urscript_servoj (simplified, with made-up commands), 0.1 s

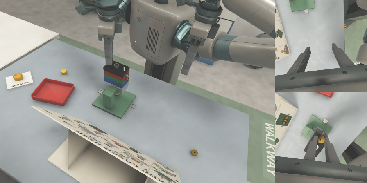R joints 148 3 -119 105 -32 64 120, 429 64 1069, 0 0 -100, -75 -66 0, 23. L joints 149 66 -96 135 -38 105 3, 280 316 1118, 0 0 -100, -96 -29 0, 72. Torso joints 577. Camera 791 497 1495, -54 -41 -73, -68 73 9
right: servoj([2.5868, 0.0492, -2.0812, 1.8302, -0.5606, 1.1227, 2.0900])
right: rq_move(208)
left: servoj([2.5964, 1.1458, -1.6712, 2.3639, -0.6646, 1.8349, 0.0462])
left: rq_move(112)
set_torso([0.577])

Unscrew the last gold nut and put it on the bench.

right: servoj([2.4921, 0.0972, -1.9668, 1.8312, -0.6820, 1.2014, 1.7280])
right: rq_move(255)
left: servoj([2.5961, 1.1442, -1.6713, 2.3639, -0.6647, 1.8336, 0.0470])
